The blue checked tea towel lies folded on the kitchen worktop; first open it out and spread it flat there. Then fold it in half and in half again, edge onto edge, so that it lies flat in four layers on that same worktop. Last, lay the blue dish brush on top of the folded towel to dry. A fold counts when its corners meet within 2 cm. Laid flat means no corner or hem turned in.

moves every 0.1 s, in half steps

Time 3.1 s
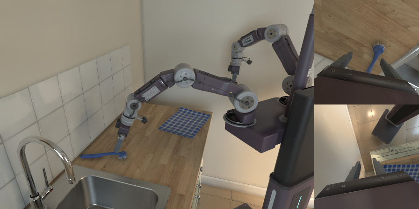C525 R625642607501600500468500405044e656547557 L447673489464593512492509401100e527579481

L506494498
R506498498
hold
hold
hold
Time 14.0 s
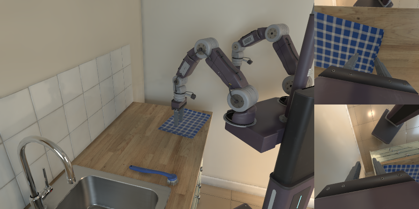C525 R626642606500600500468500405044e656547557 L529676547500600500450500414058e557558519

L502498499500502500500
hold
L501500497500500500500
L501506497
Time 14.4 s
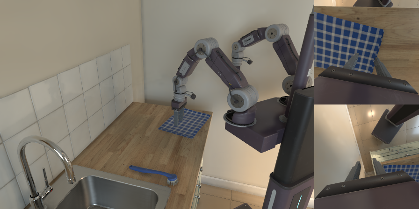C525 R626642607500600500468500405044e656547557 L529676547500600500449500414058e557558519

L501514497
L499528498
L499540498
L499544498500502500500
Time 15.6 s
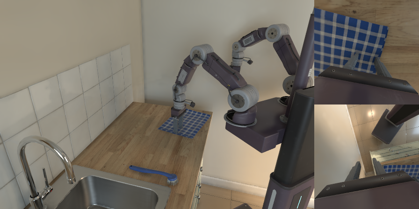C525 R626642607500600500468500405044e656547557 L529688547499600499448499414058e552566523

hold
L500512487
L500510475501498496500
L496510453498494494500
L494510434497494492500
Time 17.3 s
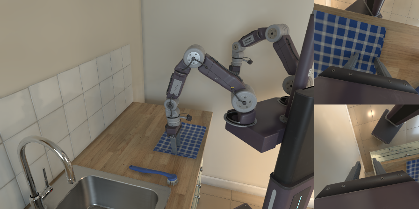C525 R626642607500600500468500405044e656547557 L523688498511599496465500406057e538562493

L497510444
L500510462499496498500
L502510480
hold
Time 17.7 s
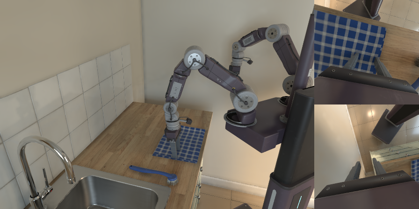C525 R626642607500600500468500405044e656547557 L522688488512599495468499405057e538562488

hold
L502510495501500497490
L502510495501500497490
L502510495501500497490
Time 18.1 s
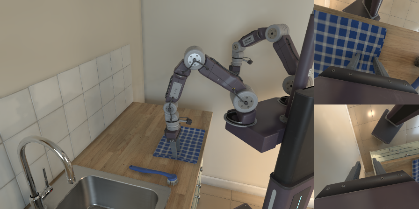C525 R626642607500600500468500405044e656547557 L522688488512599495468499405047e537562487

L502510499501500497490
L502510499501500497490
L504510499501500497490
L504510499501500497490
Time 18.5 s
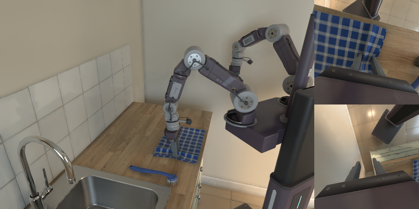C525 R626642606500600500468500405044e656547557 L521688487512599495468499405034e537562487

L504510501501500497490
L503510501499500498490
L503510501499500498490
L503510501501500497490
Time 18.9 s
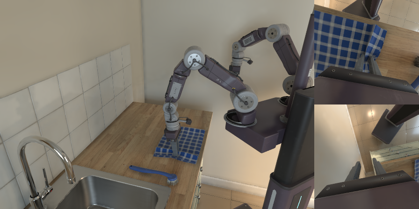C525 R626642606500600500468500405044e656547557 L522688487512599495468499405018e537562488

L503510501501500497491
L502510499502500499492
L502510499502500499495
hold
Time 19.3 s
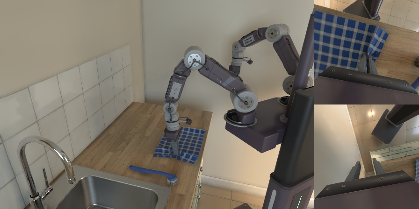C525 R626642607500600500468500405044e656547557 L522688488512599495468500405006e537562487

hold
hold
hold
L502510499499500498490
hold
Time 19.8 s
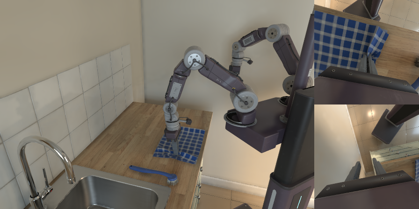C525 R626642607500600500468500405044e656547557 L522688488512599496468500405004e537562487

hold
hold
hold
L503498503
L506486511
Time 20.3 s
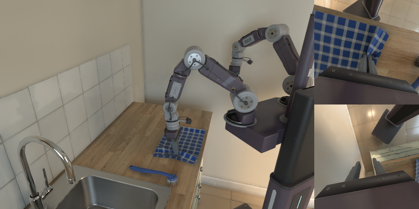C525 R626642606500600500468500405044e656547557 L522687488513599495468499405004e538562488

L508466518
L513450525
L512452523
L510466516
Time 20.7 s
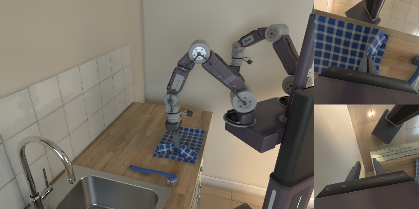C525 R626642607501600500468500405044e656547557 L524679493513599495468499405004e543555490

L505482507
hold
hold
hold
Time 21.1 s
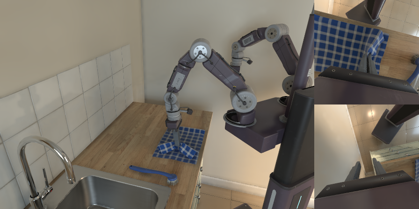C525 R626642606501600500468500405044e656547557 L523678493513599495468500405004e545554490

hold
hold
hold
L503500497
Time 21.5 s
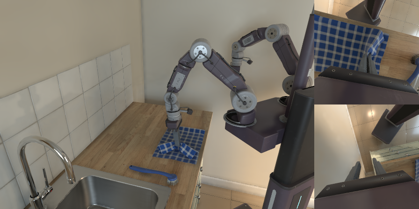C525 R626642607501600500468500405044e656547557 L524677494513599495468500405004e545554490

hold
hold
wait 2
L506488511501500502500
L510476524502500506500
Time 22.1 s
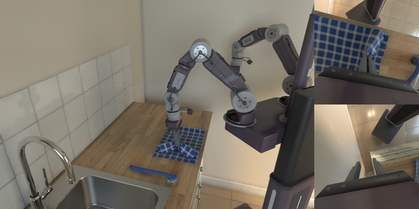C525 R626642606501600500468500405044e656547557 L524677494513599495468500405004e545554491

L518460545503500509500
L525446561506500511500
L529436572506500511500
L529432577506500511500
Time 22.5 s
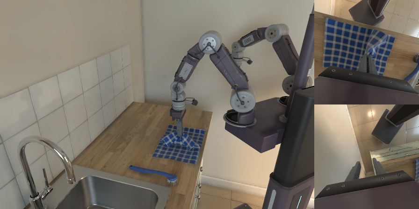C525 R626642607501600500468500405044e656547557 L528667506505600498468499405004e557546494

L528432579505500509500
L528432579504500505500
L528432579
L528430579
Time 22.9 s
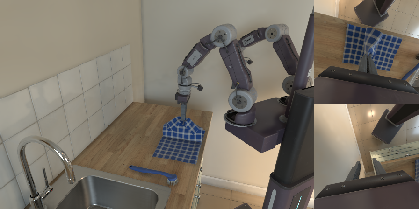C525 R626642607501600500468500405044e656547557 L533653523499600499468499405004e571540497

L528430579
L529430579
L529430577
L527432577
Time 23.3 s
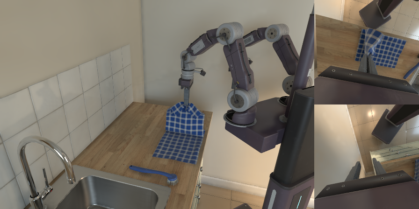C525 R626642607501600500468500405044e656547557 L539638539500600499468499405004e577539499

L528442579
L528456579
L527488577
L526522576
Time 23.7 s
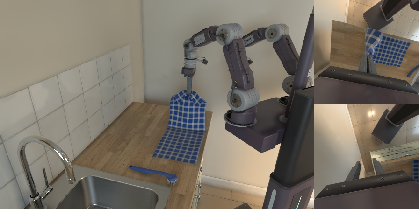C525 R626642607501600500468500405044e656547557 L544630556500600499468499405004e577541506

L527548577
L527562577
L526568576
L526570576
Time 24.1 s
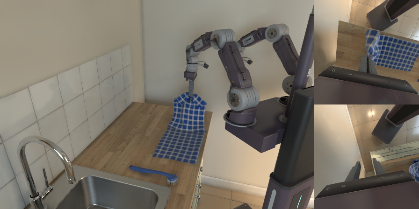C525 R626642607500600500468500405044e656547557 L549640570500600498468499405004e575549520

L528570575
L527570577
L527570577504500501500
L526570576506500500500
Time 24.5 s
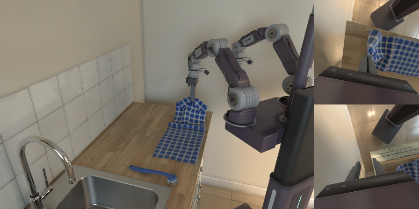C525 R626642607500600500468500405044e656547557 L555656589500600499468499405004e575562534

L526570576508500499500
L527572577513500500500
L527570577515500499500
L524566576517500500500
